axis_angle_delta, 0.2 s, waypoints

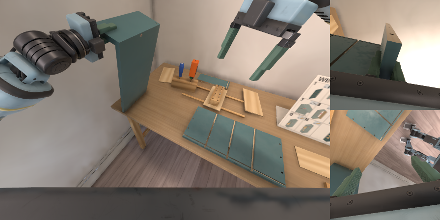R 462 -189 423, -6 17 -98, -94 -35 0, 108. L 634 181 449, 88 -48 0, -15 -27 95, 18. Base. Head 0 50. Camera 184 0 565, 64 0 -77, 0 -100 0

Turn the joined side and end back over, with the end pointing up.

right position: -0.1 0.0 0.1; rotation: -0.76 -0.04 -0.65 0.1
left position: -6.9 -12.1 -4.5; rotation: 0.87 -0.49 -0.03 17.8; gripper: 0.0
base: -0.1 0.0 0.0
